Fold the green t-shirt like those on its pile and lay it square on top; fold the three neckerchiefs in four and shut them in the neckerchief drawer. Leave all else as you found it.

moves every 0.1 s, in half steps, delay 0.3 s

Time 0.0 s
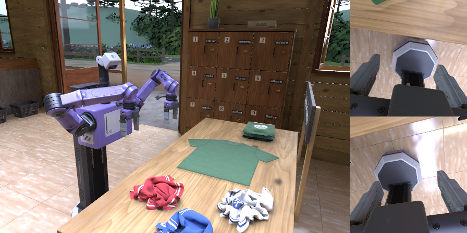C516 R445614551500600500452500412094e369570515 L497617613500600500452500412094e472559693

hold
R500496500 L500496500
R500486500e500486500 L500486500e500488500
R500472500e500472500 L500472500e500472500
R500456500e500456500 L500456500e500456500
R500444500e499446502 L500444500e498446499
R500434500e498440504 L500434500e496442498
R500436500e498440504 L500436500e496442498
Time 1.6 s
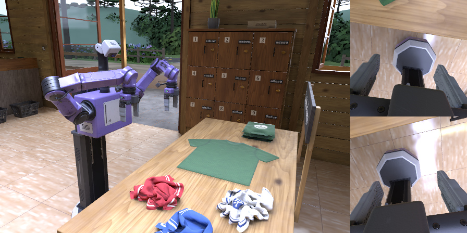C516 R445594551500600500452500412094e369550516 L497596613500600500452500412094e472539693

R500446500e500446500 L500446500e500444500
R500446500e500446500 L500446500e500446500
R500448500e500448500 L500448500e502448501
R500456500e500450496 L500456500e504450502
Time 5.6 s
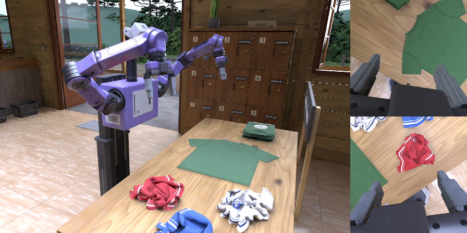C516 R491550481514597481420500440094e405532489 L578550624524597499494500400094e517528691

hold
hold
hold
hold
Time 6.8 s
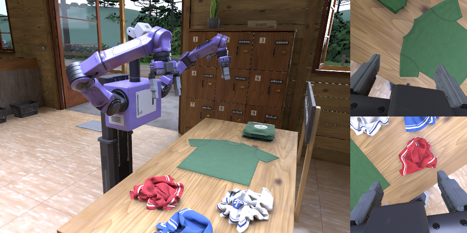C516 R494550480514597481420500440094e411532486 L581550622524597499494500400094e523528688

R516574542499454506495 L463574494505546504495
R517574545499452506500 L461574493505546504500
R515576544501452507496 L461574493506546505496
R515576544501452507500 L459574492506546505500
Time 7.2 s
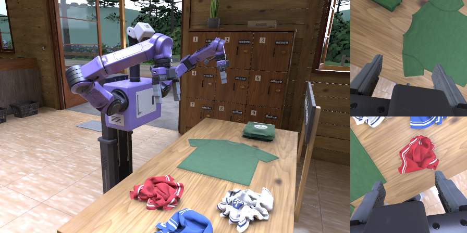C516 R496559485515597483432497426081e411537483 L576559622523597497475502403081e526535693

R515576544499452506496 L460576495507546503496
R517576545499452506500 L461576493505546504500
R517576545499452506496e520530485 L460576495505546504496
R515576544501452507500 L460576495505546504500
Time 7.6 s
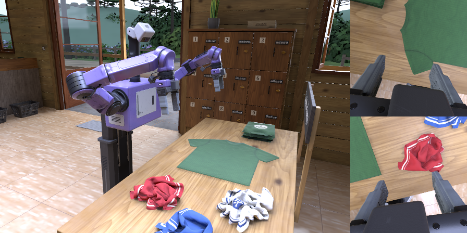C516 R499571492515598487454495411073e413542480 L570571621519598495451505413073e527542697

R515576544501452507496 L459576494507546503496
R513576543499452506500 L459576492507548503500
R515576544499452506496 L459576492506548505496
R515576544499452506500 L460576495505546504500e503538512
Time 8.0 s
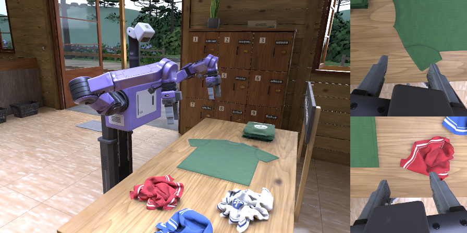C516 R502582498515598490477494403065e415545478 L564582620516598493433506426065e528548700

R515576544499452506496 L460574495505546504496e504538511
R515576544499452506500 L462574496505546504500e505538509
R513576543501452507496 L460574495505546503496
R513574543501452507500e540526494 L460576495505546503500
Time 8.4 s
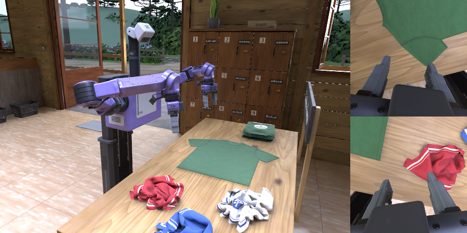C516 R504594505513599493504493400057e419548477 L558594619513599493416507447057e528553702

R513574543501452507496 L460576495505546503496
R515574544499452506500 L460576495506546505500
R515576544499452506496 L460576495506546505496
R515576544499452506500 L460576495506546505500
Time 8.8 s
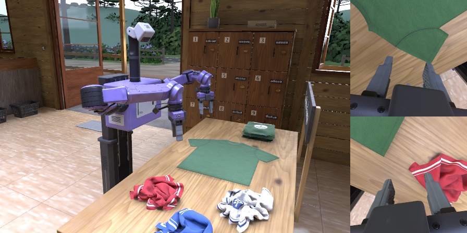C516 R507608513510599497534494406049e427552476 L551608618509599493404507474049e529560704

R513576543500452504495 L460574495505548503495
R514576542500452504500e550536506 L460574495505548503500
R514576542499452506496e552538506 L460574495505548503496
R514574542499452506500e555540510 L460574495505546504500
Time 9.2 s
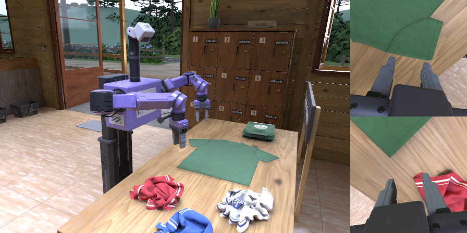C516 R509619519507600498555495417040e433555476 L545619617505600495400505496040e530562703

R515574544499452506496 L462576496505546504496
R515576544501452507500 L461576498505546504500
R512572541499454506500 L462572496505544503500
R508552530500468504500 L472550498504532502500
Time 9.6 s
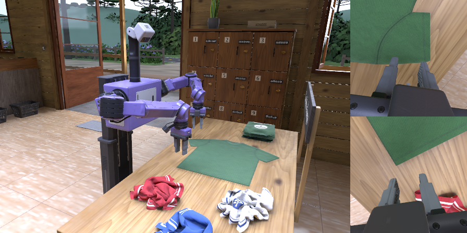C516 R512631526503600499576497435032e442560477 L539631617502600497403503523032e532564701

L484528497
hold
R499502502501498498500
R500500500
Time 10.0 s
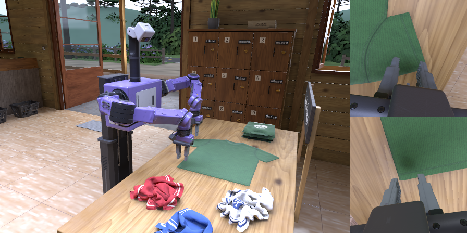C516 R514642532499600500589500453032e451566479 L534642616500600500410500544032e535565698

hold
hold
R500514500 L500514500
R501530498e503520499 L501530498
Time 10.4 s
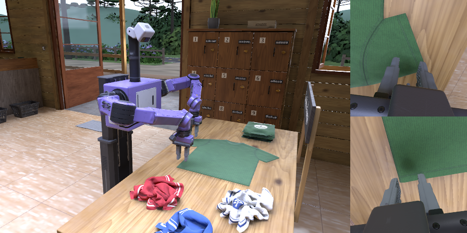C516 R514642532500600500589500455032e452566480 L533642616500600500411500545032e536565697

R501542498e504528500 L502542496
R502546496 L502544496
R501538498 L502536496
R500528500 L501526498
R500518500 L500520500
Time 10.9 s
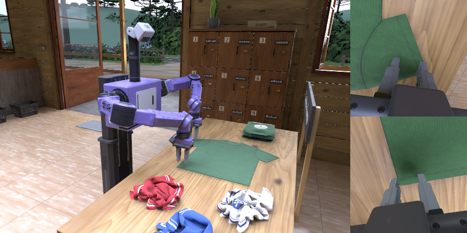C516 R514646532500600500589500455032e452569480 L533646616500600500411500545032e537566696

R498514499 L500516500500500500500
R498510499
hold
hold
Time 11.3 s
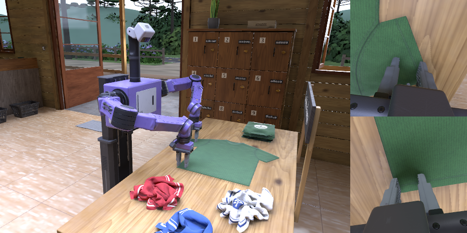C516 R514651532500600500589500455032e453571480 L534651616500600500411500545032e538567694

hold
R503504499500500500495 L503502499500500500495
R503504497499500502490 L505504498500500500490
R505504498
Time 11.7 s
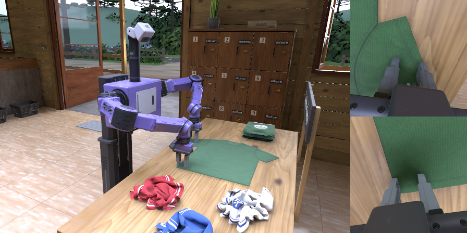C516 R514652532500600500589500455032e453572480 L533652616500600500411500545032e539568694

R506504496499500502493 L508504497500500500493
R508504497 L508502497
R508504497502500501496 L509502495500500500496
R508504497 L509504495
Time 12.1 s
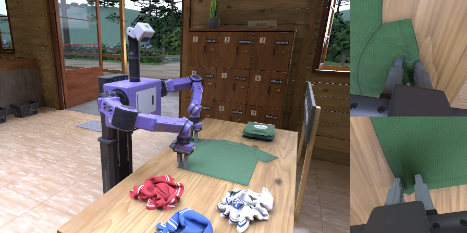C516 R514652532500600500589500455016e453572480 L534652615500600500411500545016e539567694

R508504497500500500494 L509504495500500500494
R509504495500500500494 L508504497500500500494
L508502497
R506504496
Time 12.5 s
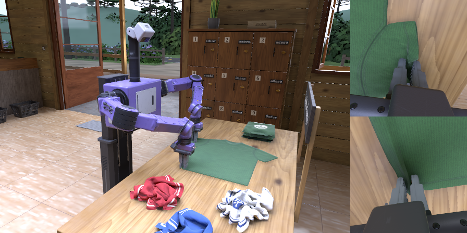C516 R516652531500600500589500455005e454572480 L535652615500600500411500545005e539567693

hold
R503504499500500500490
hold
hold
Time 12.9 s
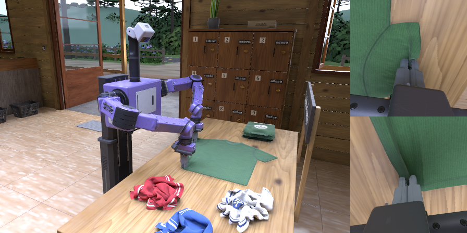C516 R516652531500600500589500455005e454572481 L536652614500600500411500545005e539567693

hold
R501498498503500503500 L503492499501500503500
R501494498505500509500 L503480499e497502503
R503488499506500511500 L506468496502500505500
R503484499506500511500 L506460496
R503480499506500511500 L511456494502500505500
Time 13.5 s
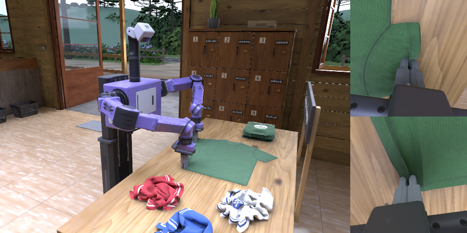C516 R516652531499600500589501455004e454572481 L536652614500600500411499545005e539567693

R505478498506500511500 L515452491502500505500
R508478497505500513500 L523450489504500506500
R509478495507500514500e514496508 L529448485
R511476494507500514500e514500508 L536448484503500503500
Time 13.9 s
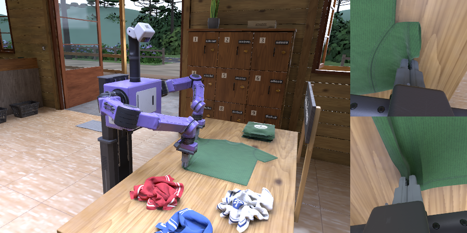C516 R517649530492600504589509455004e456570481 L538644614497600501411496545005e539565693

R512476492508500512500 L543446478502500505500
R515478491506500511500 L551448475502500505500
R519478491506500511500 L559452472504500506500
R523480489505500513500 L566458467
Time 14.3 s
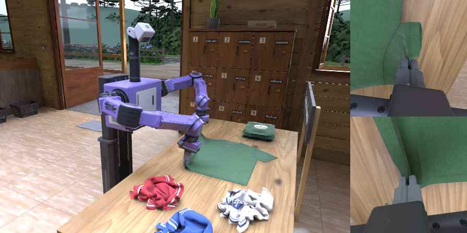C516 R519645529485599508588517455004e458570483 L543636611494600503411493545005e540561691

R525482489505500513500 L571464465503500503500e521482450
R526486488506500511500 L577472461502500505500e523488445
R526488486506500511500 L580482460502500505500e524494443
R526492486506500511500 L583490459502500505500e525498437
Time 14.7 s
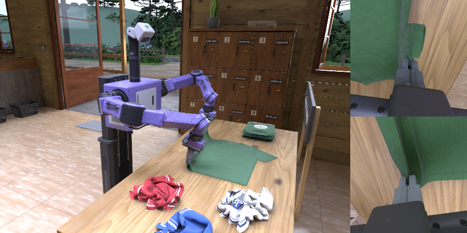C516 R522642528479597510587523456004e460569484 L552629607491600504411490545005e542558686

R526496486508500512500 L583500459
R526502488506500511500 L582508461501500503500
R526504488506500511500 L579518462503500503500
R523508489505500513500 L575526466503500503500
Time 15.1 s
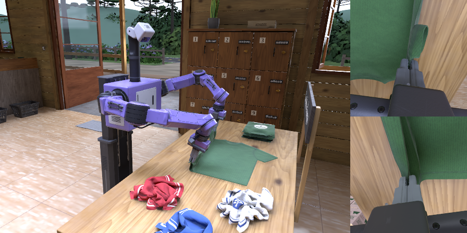C516 R526640526473595514585531457004e464569487 L565626600488599506412487545004e545556677

R523510489506500511500 L570534468503500503500
R520514489506500511500 L562540471501500503500
R517516492506500511500 L554546474501500503500e512536440
R512518492506500511500 L546548477501500503500e509540447
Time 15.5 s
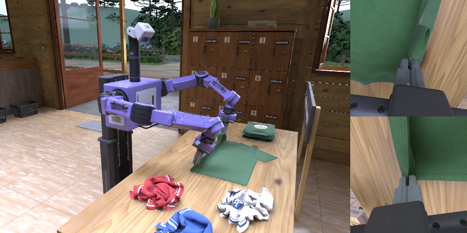C516 R530641524466593517583538458004e469570491 L577629594486599508412484545004e549557665

R511520494506500511500 L539550483503500503500e507540446
R509520495506500511500 L531550486503500503500e505538452
R506520496505500513500 L525550489503500503500e503536455
R506518496505500513500 L519548491503500503500e501538463
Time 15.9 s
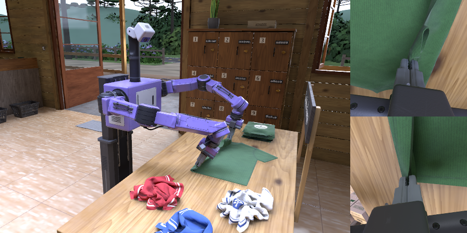C516 R533644522460590520580544460004e474573496 L586636589483598508412481545004e551562654

R504518500505500513500 L513546495503500503500e499532469
R503516499506500511500 L508542497502500505500
R500516500506500511500 L504538500
L503524499
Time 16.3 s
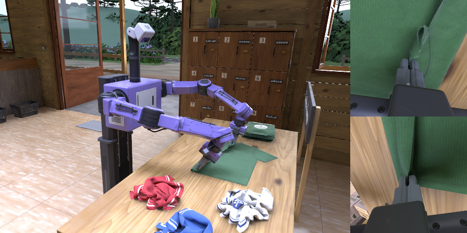C516 R534647521454586523576551461004e478577501 L590644587481598510413478544004e551568647

hold
hold
hold
R500500500502500501500
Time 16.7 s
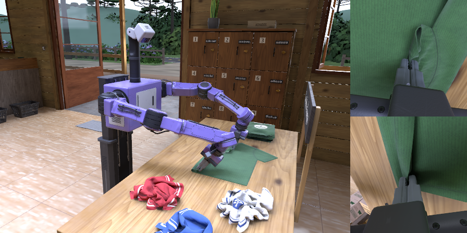C516 R534649521449582525573557463004e481581506 L591649587478597511414476544004e551573643

hold
hold
hold
hold
